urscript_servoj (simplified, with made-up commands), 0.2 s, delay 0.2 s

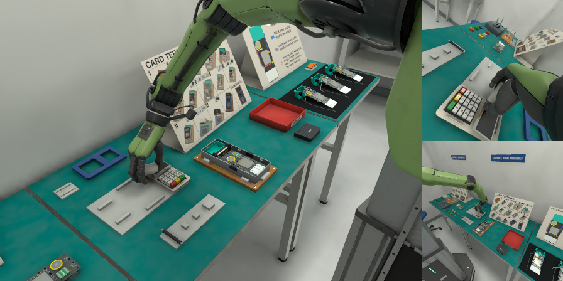R joints -57 66 59 40 55, 134 -596 858, 0 0 -100, 97 24 0, 42, tips 14 21 124, 24 77 125, 6 78 125, -10 40 66. Torso joints 838. Base. Camera 455 33 1443, -53 -63 -57, -76 65 0
servoj([-1.0016, 1.1561, 1.0342, 0.6997, 0.9570])
rq_move(144)
set_thumb([0.014, 0.021, 0.124])
set_index([0.024, 0.077, 0.125])
set_middle([0.006, 0.078, 0.125])
set_ring([-0.010, 0.040, 0.066])
set_torso([0.838])
set_base([0.000, 0.000, 0.0000])

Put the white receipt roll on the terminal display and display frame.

servoj([-0.9664, 1.1733, 1.1579, 0.5244, 1.0311])
rq_move(139)
set_thumb([0.015, 0.018, 0.124])
set_index([0.023, 0.077, 0.125])
set_middle([0.006, 0.077, 0.125])
